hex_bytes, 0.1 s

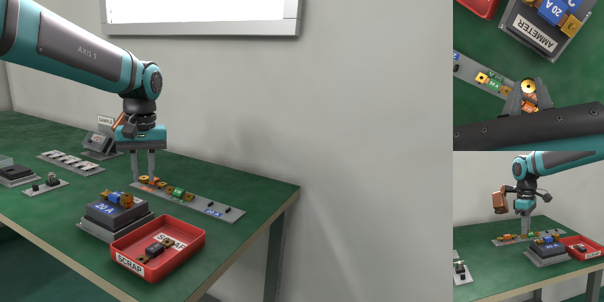R -188 288 674, 0 100 0, -98 0 -22, 23. Camera 359, 1 31 95, 100 -4 0

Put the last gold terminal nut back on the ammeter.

819834794805805599FFF
